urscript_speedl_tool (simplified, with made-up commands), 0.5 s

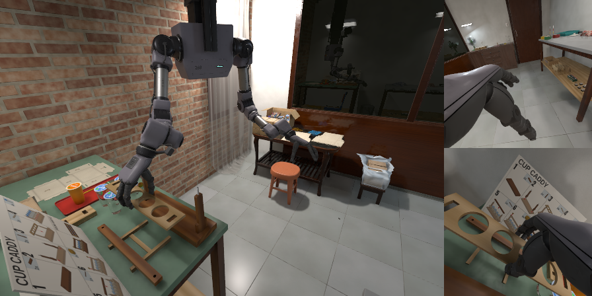R -279 406 535, 0 100 0, -60 0 -80, 62, tips 15 8 124, 24 85 126, 5 85 125, -12 43 56, -28 40 51. L 418 505 960, 0 87 -49, -89 23 40, 96, tips 15 12 123, 26 -105 124, 5 -106 125, -16 -106 122, -40 -102 103. Base. Camera 1380, -1 40 91, 100 3 0

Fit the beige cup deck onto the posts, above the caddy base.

right: speedl(in_tool([-0.013, -0.168, -0.108, 0.00, 0.00, 0.00]), a=5)
right: rq_move(129)
right: set_thumb([-0.001, -0.002, 0.002])
right: set_index([0.000, 0.000, 0.000])
right: set_middle([0.000, 0.000, 0.000])
right: set_ring([0.000, 0.000, 0.000])
right: set_little([0.000, 0.000, 0.000])
left: speedl(in_tool([0.000, 0.000, 0.000, 0.00, 0.00, 0.00]), a=5)
left: rq_move(0)
left: set_thumb([0.000, 0.000, 0.000])
left: set_index([0.000, 0.000, 0.000])
left: set_middle([0.000, 0.000, 0.000])
left: set_ring([0.000, 0.000, 0.000])
left: set_little([0.000, 0.000, 0.000])
set_base([0.000, 0.000, 0.000])
